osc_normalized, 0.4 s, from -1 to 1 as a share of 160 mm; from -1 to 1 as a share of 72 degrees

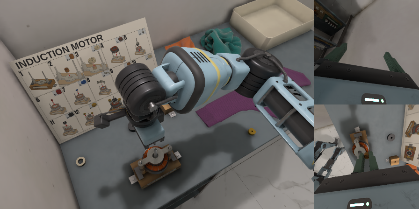R 464 -383 1004, 1 0 -100, 60 -80 0, 15. L 172 197 652, 63 -16 -76, 18 98 -6, 110. Base. Camera 400 -170 1507, 8 -54 -84, -99 -15 0

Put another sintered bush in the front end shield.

[-0.213, 0.047, 0.011, 0.000, 0.000, 0.000, 0.87, 0.000, 0.000, 0.000, 0.000, 0.000, 0.000, -1.00, 0.000, 0.000, 0.000]
